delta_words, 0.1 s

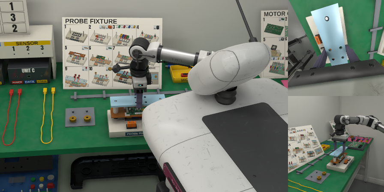R 12 1095 1454, 0 100 0, -12 0 99, 57. Camera 1205, 2 60 80, 100 -3 0

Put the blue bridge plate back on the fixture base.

R down 2 tipaway 0 close 10
